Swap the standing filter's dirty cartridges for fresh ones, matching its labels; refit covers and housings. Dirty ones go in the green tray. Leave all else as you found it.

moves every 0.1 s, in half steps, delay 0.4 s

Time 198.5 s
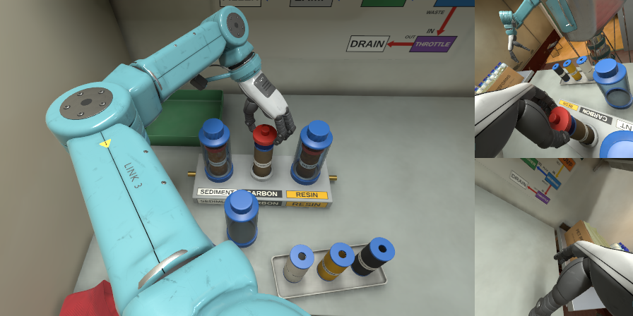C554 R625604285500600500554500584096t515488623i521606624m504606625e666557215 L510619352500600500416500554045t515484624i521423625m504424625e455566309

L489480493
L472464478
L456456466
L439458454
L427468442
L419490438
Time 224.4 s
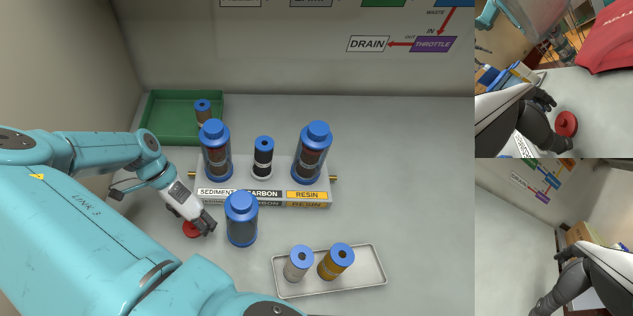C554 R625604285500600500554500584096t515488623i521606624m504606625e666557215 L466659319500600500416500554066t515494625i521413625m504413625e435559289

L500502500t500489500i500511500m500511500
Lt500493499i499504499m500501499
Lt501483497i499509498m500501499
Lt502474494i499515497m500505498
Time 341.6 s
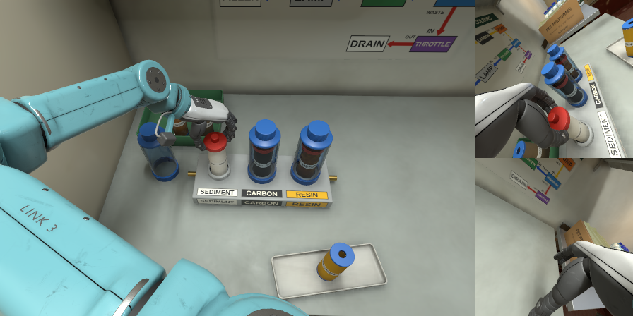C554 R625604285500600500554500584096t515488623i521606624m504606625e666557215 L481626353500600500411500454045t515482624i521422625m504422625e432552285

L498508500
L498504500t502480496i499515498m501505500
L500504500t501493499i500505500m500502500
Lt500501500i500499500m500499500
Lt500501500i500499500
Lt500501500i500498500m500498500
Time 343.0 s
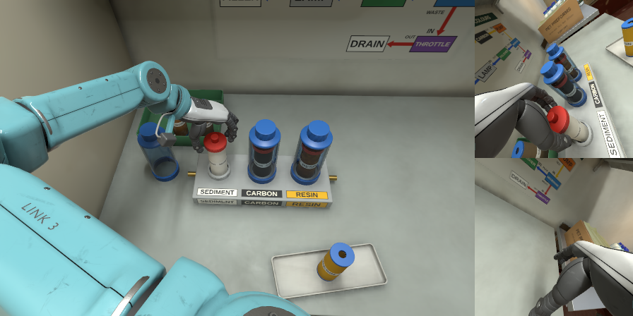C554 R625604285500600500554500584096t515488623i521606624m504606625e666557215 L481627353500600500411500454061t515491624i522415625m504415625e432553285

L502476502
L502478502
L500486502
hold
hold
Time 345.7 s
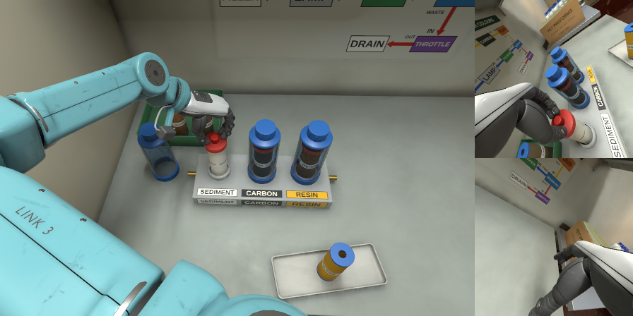C554 R625604285500600500554500584096t515488623i521606624m504606625e666557215 L482623354500600500411500454026t515475625i521434625m505433625e432552284

Lt500497499i500500501
Lt501493499i500503500m500502500
Lt501489498i500505499m501503499
L498536498t501487497i500506498m501503499
hold
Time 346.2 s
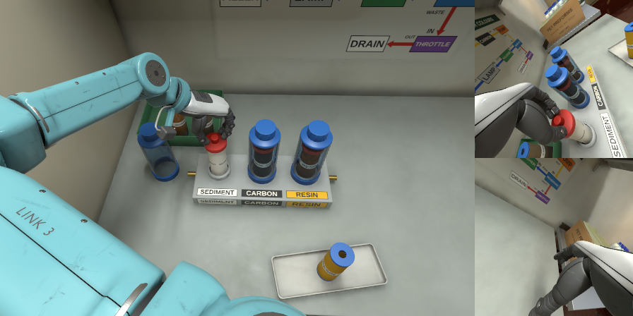C554 R625604285500600500554500584096t515488623i521606624m504606625e666557215 L482623354500600500411500454026t515474624i521433625m504432625e432552285

L502532500t501490499i500502500m500501500
L500522498t500498500i500498501m500498501
L500506498t499506502i500493502m500494502
L500484498t499511502i500490502m500493501
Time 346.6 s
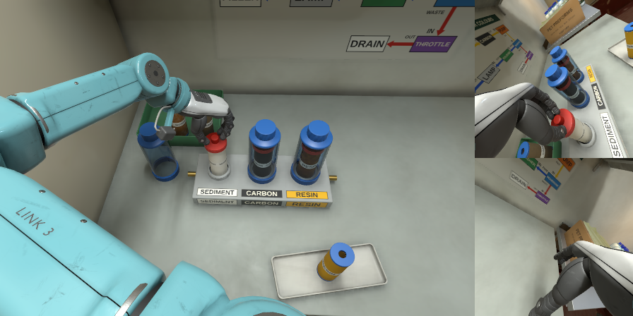C554 R625604285500600500554500584096t515488623i521606624m504606625e666557215 L481623354500600500411500454021t515472623i521437624m504435624e432552285

L500462500500498500500t499511502i500490502m499493501
L496444500502488500500t500507501
L490442501500478500500i500499500
L473442507500470500500t500501500e488482470
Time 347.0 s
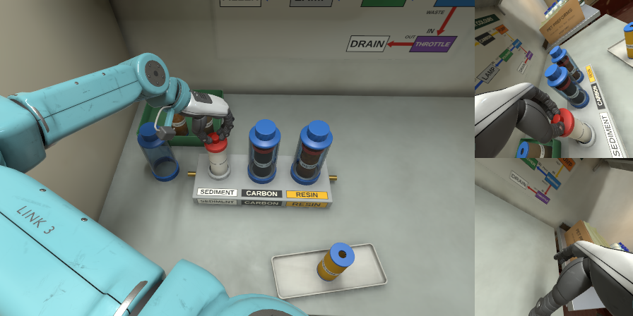C554 R625604285500600500554500584096t515488623i521606624m504606625e666557215 L482624354500600500411500454016t516467622i521438624m505435624e432552285

L456444511500466498500t500502500i500499500m500498500
L440454513500464498500t500507500i500493500m500493500
L428470513500464500500t500513500i500487500m500488500
L422488514500464500500t500512500i500488500m500489500
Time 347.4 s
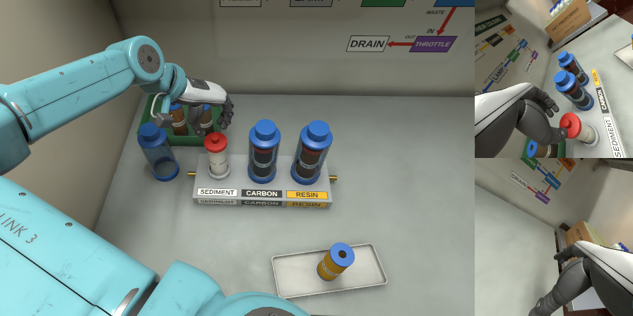C554 R625604285500600500554500584096t515488623i521606624m504606625e666557215 L481614354500600500415500447034t515478624i521428626m504428625e430549281

L419500516500464500500
L419512516500464502500
L424520515500464502500
L432526514500466500500
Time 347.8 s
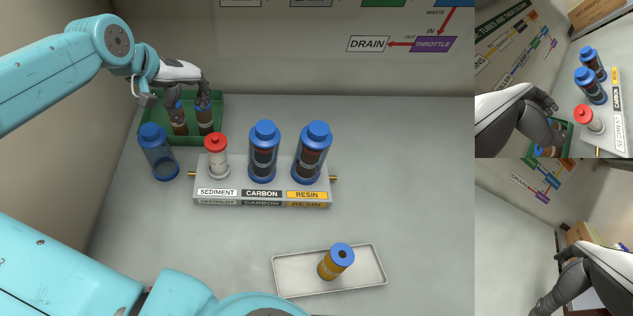C554 R625604285500600500554500584096t515488623i521606624m504606625e666557215 L469604356500600500432500427047t515484624i521422626m504422625e428544274

L444526513500472500500
L463524509500480502500
L479518503502488502500
L492510501502494500500
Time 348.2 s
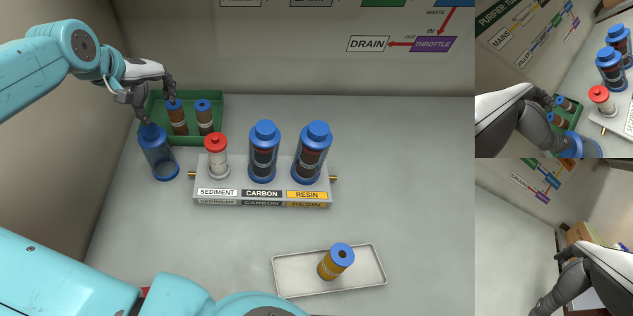C554 R625604285500600500554500584096t515488623i521606624m504606625e666557215 L452606359500600500454500411062t515492624i521415626m504415625e427542271

hold
hold
hold
hold
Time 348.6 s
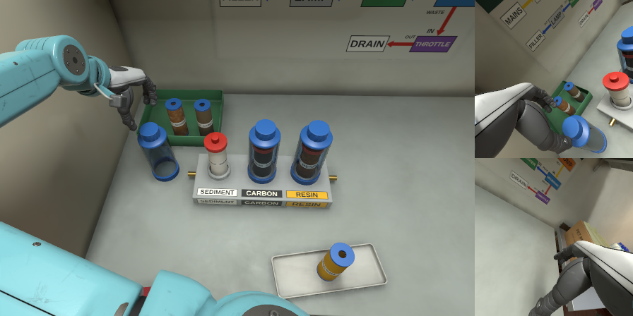C554 R625604285500600500554500584096t515488623i521606624m504606625e666557215 L443611361500600500468500405062t515492624i521415626m504415625e427542271

L502508498
L502518500
L502532500
L502542500t500497500i500502500m501503500
L502548500t500494500i500504500m501505500
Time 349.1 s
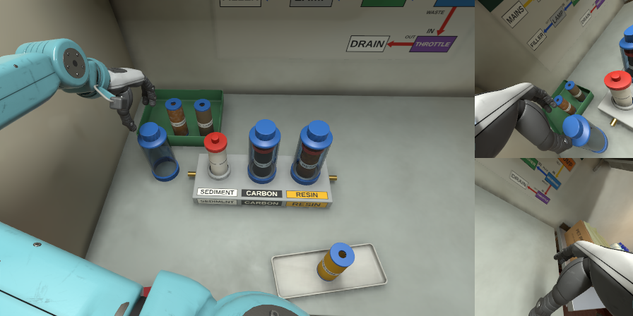C554 R625604285500600500554500584096t515488623i521606624m504606625e666557215 L443611361500600500469500405062t515492624i521415626m504415625e427542271

L502546500i500504500
L500536500t500497500i500501500m500501500
L500524500t501489499i500507499m500504499
L500514500t500496500i500505500m500505500
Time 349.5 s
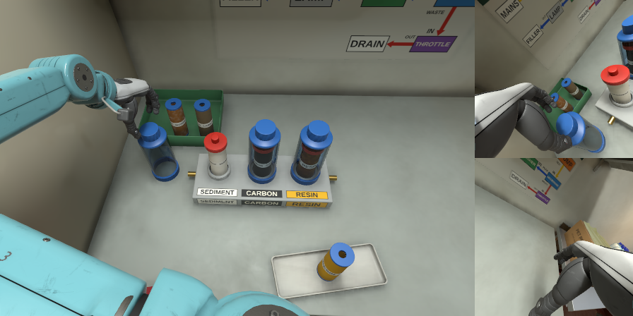C554 R625604285500600500554500584096t515488623i521606624m504606625e666557215 L443617361500600500469500405061t515492624i521415626m504416625e427543273

L500506500t500493500i500509500m500510500
L500502500t499500500i500505500m500505501
Lt501487498i500508499m500502500
Lt502475494i499514497m500504498
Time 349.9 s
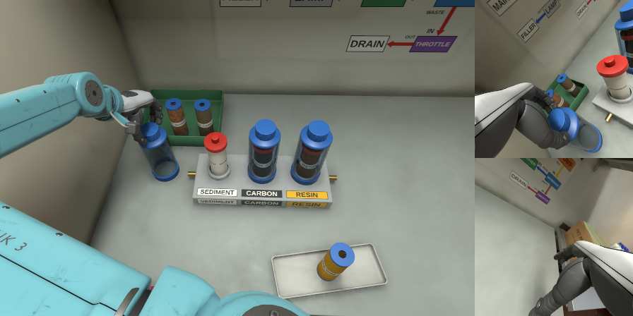C554 R625604285500600500554500584096t515488623i521606624m504606625e666557215 L443625361500600500469500405050t515485624i521420625m504420625e428546275

Lt503467490i499519495m500508497
L500498500
L500488500t503467489i499523494m500511497
L500472502500498500500
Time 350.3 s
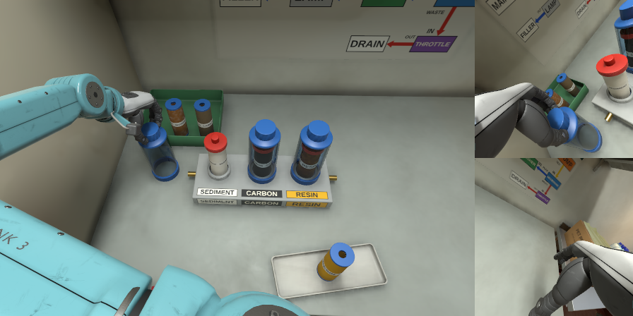C554 R625604285500600500554500584096t515488623i521606624m504606625e666557215 L443626361500600500469500405039t515480624i521427625m504427625e428546275

L503446504500496500500
L511424509500494500500
L522410519500492500500
L535404529500490500500
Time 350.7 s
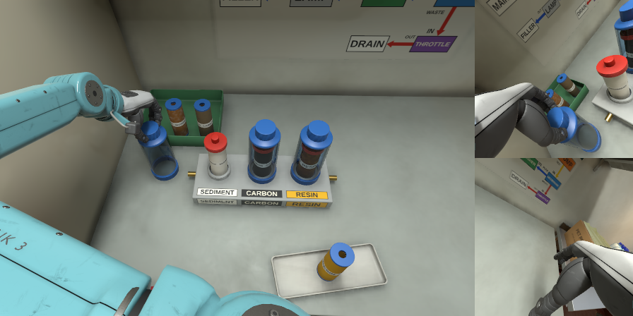C554 R625604285500600500554500584096t515488623i521606624m504606625e666557215 L443625361500600500469500405036t515477624i521426625m504427625e428546275

L546406534498490500500
L554410535498490500500
L562416534500490500500
L571418529502490500500e515526544
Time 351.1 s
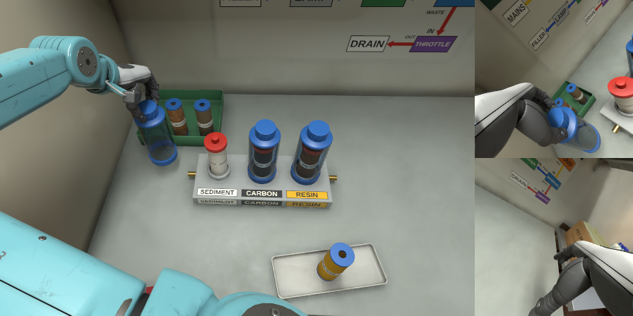C554 R625604285500600500554500584096t515488623i521606624m504606625e666557215 L447608364500600500474500403035t515478624i520427625m504427625e428541273

L581426516502490500500e516532546
L585432500500490498500
L578450469500490500500
L567466444502490500500
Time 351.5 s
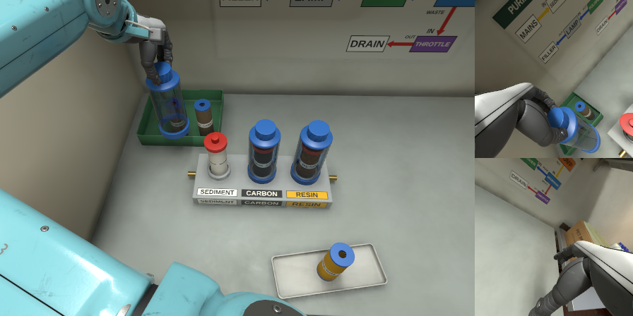C554 R625604285500600500554500584096t515488623i521606624m504606625e666557215 L459589371500600499482499402035t515478624i520427625m504427625e431540279

L550484426502490500500
L532500421500492498500
L516510439498494498500
L506510465
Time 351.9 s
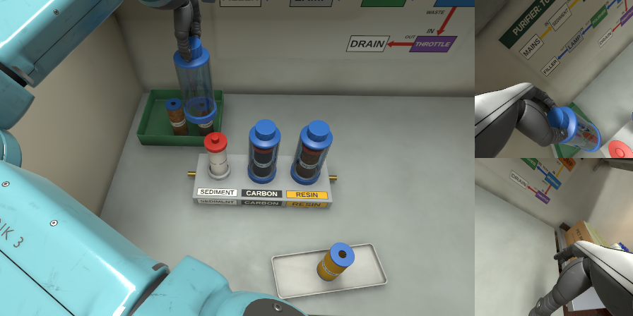C554 R625605285500600500554500584096t515488623i521606624m504606625e666557215 L476577369500600500489500401035t515478624i520427625m504427625e433546286

L502508484
hold
hold
hold
